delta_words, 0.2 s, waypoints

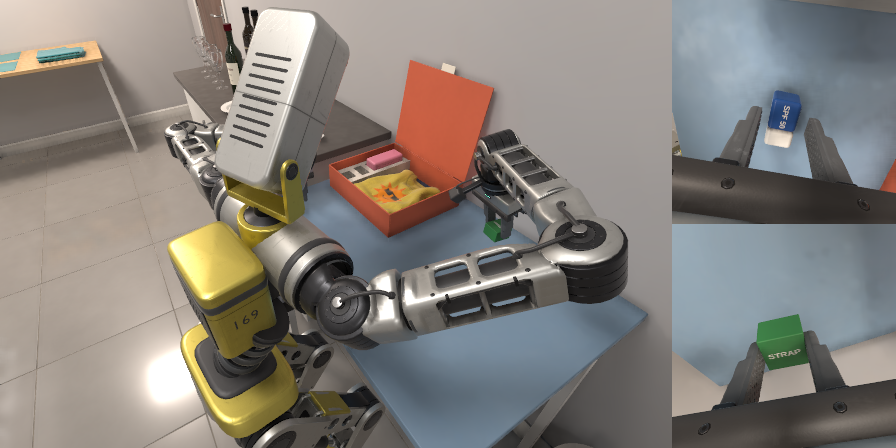R 336 529 625, 25 96 10, -36 0 93, 39. L -149 646 924, 0 100 0, 92 0 40, 43. Base. Camera 687, -3 63 78, 100 4 0

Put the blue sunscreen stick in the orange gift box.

R close 4 L down 8 tipaway 0 B500500500
